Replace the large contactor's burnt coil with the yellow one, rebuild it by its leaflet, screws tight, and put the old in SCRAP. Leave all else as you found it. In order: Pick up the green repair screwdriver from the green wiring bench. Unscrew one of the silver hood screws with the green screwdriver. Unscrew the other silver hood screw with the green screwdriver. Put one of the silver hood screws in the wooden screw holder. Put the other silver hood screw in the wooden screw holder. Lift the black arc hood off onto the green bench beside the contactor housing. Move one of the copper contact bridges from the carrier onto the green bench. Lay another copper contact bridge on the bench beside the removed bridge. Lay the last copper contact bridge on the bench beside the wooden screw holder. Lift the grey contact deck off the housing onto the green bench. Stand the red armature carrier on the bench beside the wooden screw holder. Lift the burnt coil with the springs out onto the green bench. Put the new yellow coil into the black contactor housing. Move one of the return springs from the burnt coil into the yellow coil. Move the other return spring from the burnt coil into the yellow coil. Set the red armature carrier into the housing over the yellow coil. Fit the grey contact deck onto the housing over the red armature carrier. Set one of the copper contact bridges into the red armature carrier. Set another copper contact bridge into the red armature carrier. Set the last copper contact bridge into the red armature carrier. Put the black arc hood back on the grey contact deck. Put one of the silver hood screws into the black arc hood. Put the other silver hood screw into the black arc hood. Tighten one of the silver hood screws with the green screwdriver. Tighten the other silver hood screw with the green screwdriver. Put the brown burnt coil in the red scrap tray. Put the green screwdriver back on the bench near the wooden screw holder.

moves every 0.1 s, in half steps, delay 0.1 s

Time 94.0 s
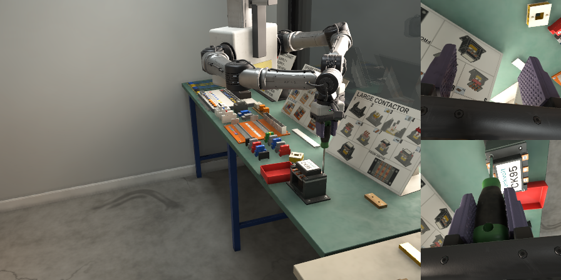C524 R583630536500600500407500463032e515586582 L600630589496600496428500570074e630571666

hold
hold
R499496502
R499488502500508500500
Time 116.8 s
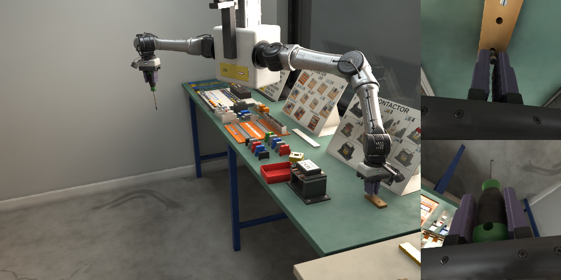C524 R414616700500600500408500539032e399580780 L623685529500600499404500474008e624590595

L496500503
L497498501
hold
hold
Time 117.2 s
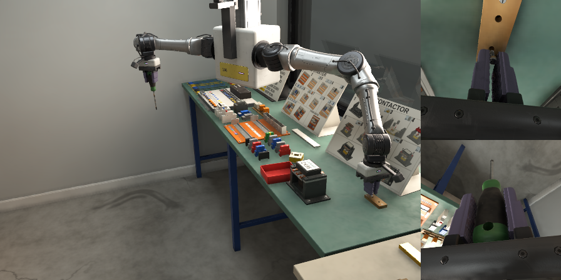C524 R414616700500600500408500539032e399580780 L623685529500600500403500474008e624590595

hold
L501498498
hold
L502500496
L504500497
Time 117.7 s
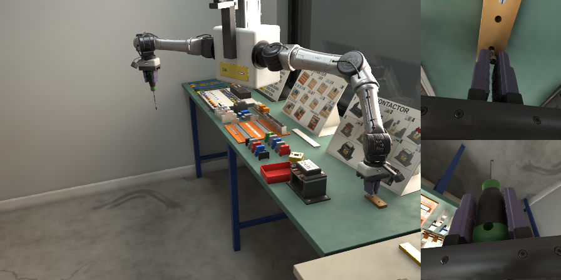C524 R414616700500600500408500539032e399580780 L623685529500600500403500474008e623590594

hold
L500500500
hold
hold
hold
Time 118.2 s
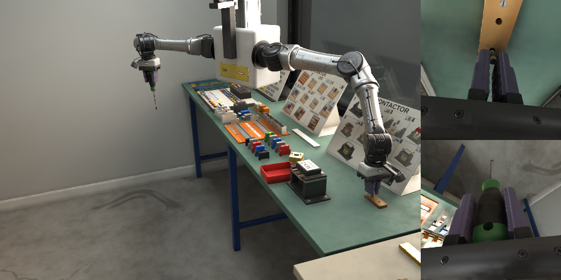C524 R414616700500600500408500539032e399580780 L623685529500600500403500474008e623590594

L500502500
L500504500
L500506500
L500506500
L499506502
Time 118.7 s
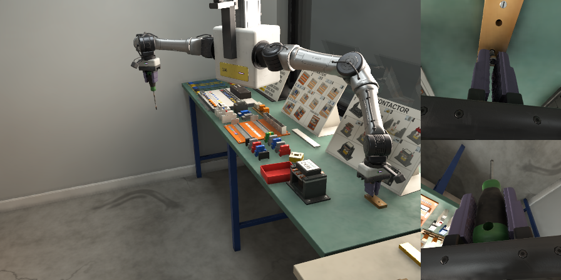C524 R414616700500600500408500539032e399580780 L623686529500600500403500474008e623590594

L499506502
L499508502
L499508502
L498506504
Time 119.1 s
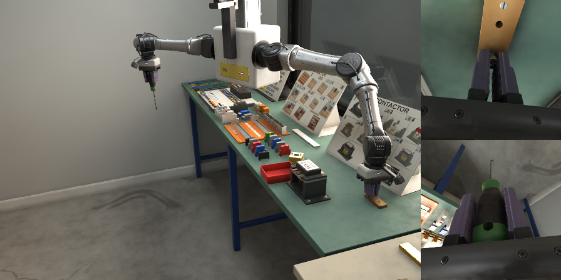C524 R414616700500600500408500539032e399580780 L623687529500600500403500474008e622591593

hold
hold
L499504502
L500506504502500501512
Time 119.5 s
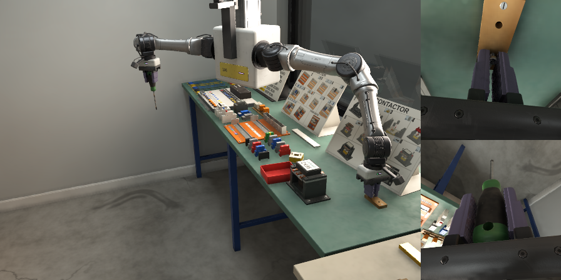C524 R414616700500600500408500539032e399580780 L623688529500600500403500474008e622591593

hold
hold
L500500500
hold
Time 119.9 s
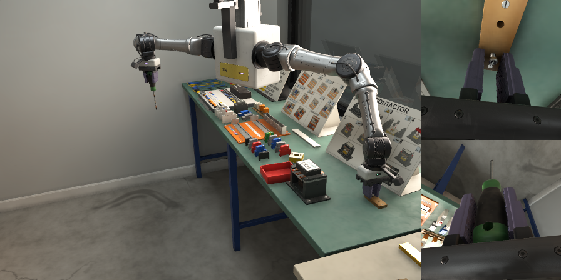C524 R414616700500600500408500539032e399580780 L623688529500600500403500474020e622591593

hold
L500496500500500500480
L498476499
L494452499
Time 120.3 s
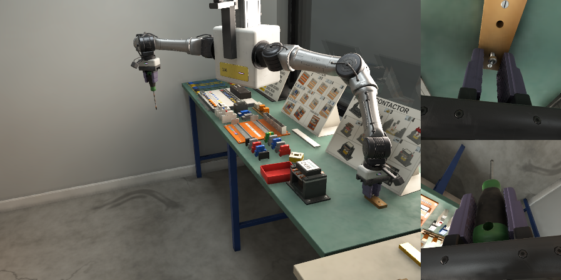C524 R414616700500600500408500539032e399580780 L623685529500600500403500474020e623590594

L474432502500500500510e535476532
L453422505e535478536
L431426507500500500512
L417436509
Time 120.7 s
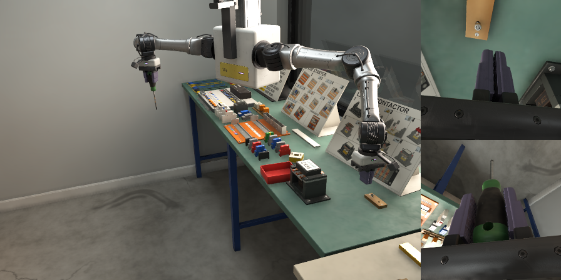C524 R414616700500600500408500539032e399580780 L612669531500600500403500474005e630585600

L408446509
L402454510
L402464510
L410476509
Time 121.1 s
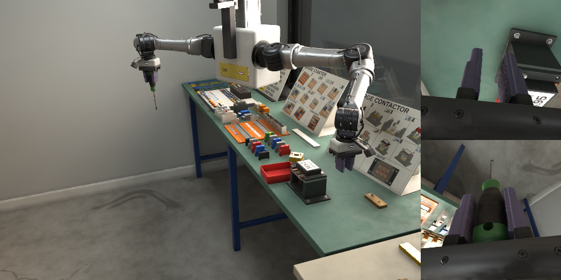C524 R414616700500600500408500539032e399580780 L594660533500600500403500474022e629584600

L431496507
L457510505
L478510502
hold
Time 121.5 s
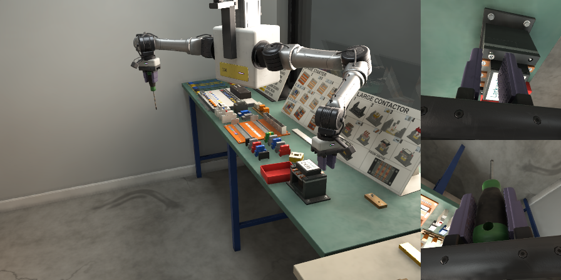C524 R414616700500600500408500539032e399580780 L583661534500600500403500474022e626585597

hold
hold
hold
L501518498
L501536498
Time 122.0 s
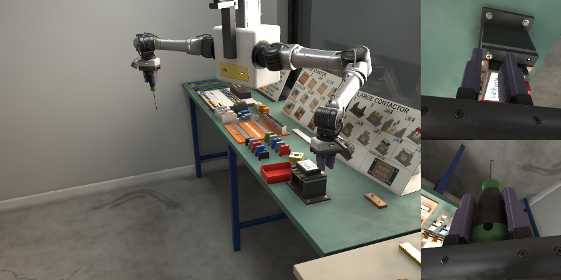C524 R414616700500600500408500539032e399580780 L583662534500600500403500474022e626585597

L500540500
L500534500
L500518500
L500506500
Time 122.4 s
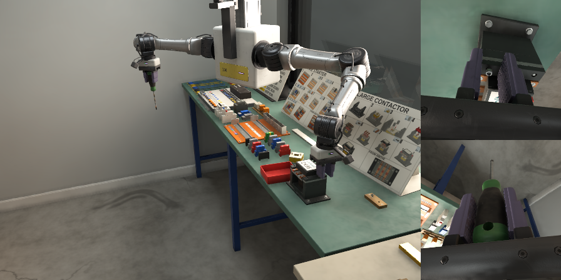C524 R414616700500600500408500539032e399580780 L583669534500600500403500474022e624587595

hold
L500500500500500500478
hold
hold
hold
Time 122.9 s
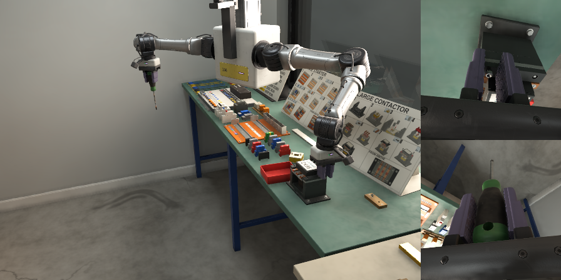C524 R414616700500600500408500539032e399580780 L583669534500600500403500474008e624587595

hold
hold
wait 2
L500480500
L503462499
